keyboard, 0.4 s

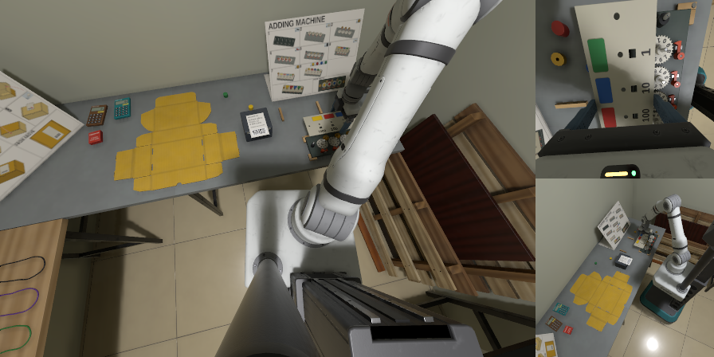R 303 627 514, -1 100 -1, 22 -1 -98, 99. Base. Camera 696, 0 93 36, 100 0 0

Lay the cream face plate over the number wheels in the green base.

> d1 f1 s5 x10
